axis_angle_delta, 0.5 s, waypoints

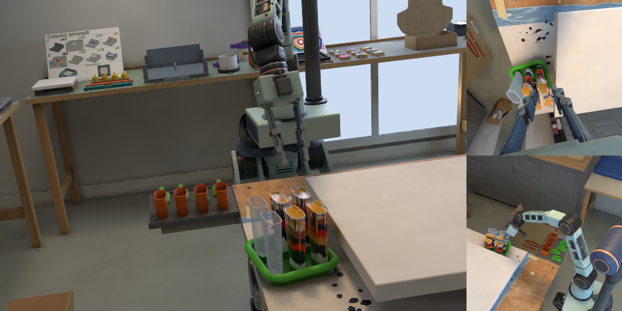R 612 -127 209, 45 5 -89, -11 99 0, 37. Base. Camera 1758 -414 632, -94 13 -33, 17 98 -10

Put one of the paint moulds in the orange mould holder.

position: 2.7 -0.7 -2.2; rotation: -0.05 -1.00 0.02 1.1
base: 0.0 0.0 0.0
